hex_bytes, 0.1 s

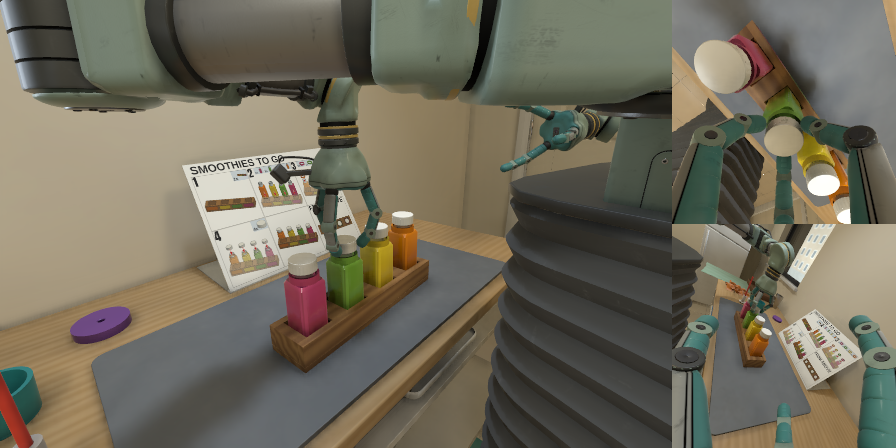R 399 57 704, -95 8 -30, -30 -1 95, 142, tips 0 -82 147, 71 41 147, -71 41 147. L 2 187 481, 0 100 0, -65 0 76, 44, tips 0 29 147, 26 -15 147, -26 -15 147. Base. Camera 346, -2 31 95, 100 5 0

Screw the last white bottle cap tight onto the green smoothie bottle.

8008008008008008000008008008008008008008008008007F8807810800800800D698008588018407D78027BF7D7802800800800
